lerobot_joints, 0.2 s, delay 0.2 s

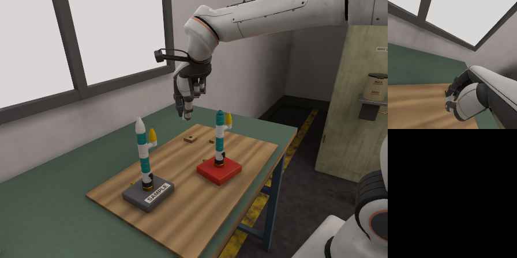R joints -16 -3 103 -46 61 35, 609 86 1004, 1 -1 -100, 92 -39 1, 10, tips 21 51 175, 34 82 178, 9 82 177, -14 60 79, -31 59 72. Torso joints 354. Camera 34 520 1290, 70 -57 -43, -64 -77 -2
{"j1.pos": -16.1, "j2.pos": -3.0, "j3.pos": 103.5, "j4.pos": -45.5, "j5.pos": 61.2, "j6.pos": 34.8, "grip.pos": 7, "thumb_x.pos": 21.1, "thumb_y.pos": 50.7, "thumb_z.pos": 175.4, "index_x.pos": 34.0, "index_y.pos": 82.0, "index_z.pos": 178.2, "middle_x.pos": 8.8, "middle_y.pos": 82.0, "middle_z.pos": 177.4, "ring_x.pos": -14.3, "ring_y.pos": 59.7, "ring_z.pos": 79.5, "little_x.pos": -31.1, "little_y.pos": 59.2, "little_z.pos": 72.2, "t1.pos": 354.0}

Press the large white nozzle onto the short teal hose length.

{"j1.pos": -18.1, "j2.pos": -16.4, "j3.pos": 106.4, "j4.pos": -47.3, "j5.pos": 74.5, "j6.pos": 26.3, "grip.pos": 0, "thumb_x.pos": 25.1, "thumb_y.pos": 82.3, "thumb_z.pos": 162.4, "index_x.pos": 30.0, "index_y.pos": 63.0, "index_z.pos": 170.8, "middle_x.pos": 7.7, "middle_y.pos": 65.9, "middle_z.pos": 169.1, "ring_x.pos": -14.7, "ring_y.pos": 60.2, "ring_z.pos": 79.3, "little_x.pos": -30.5, "little_y.pos": 59.1, "little_z.pos": 72.1, "t1.pos": 354.0}
